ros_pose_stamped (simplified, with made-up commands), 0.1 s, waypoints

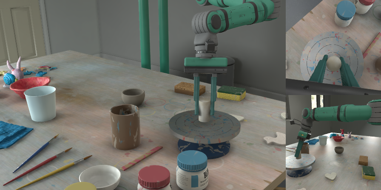R 654 -533 125, 26 -23 -94, -67 -74 0, 35. Camera 1467 -1237 581, -81 48 -35, 52 85 -4
pose: {position: {x: 0.6538, y: -0.5328, z: 0.1247}, orientation: {x: 0.919, y: -0.352, z: 0.164, w: 0.063}}
gripper: {position: 0.0351}

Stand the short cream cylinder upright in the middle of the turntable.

pose: {position: {x: 0.6534, y: -0.5332, z: 0.1216}, orientation: {x: 0.919, y: -0.352, z: 0.164, w: 0.063}}
gripper: {position: 0.0291}
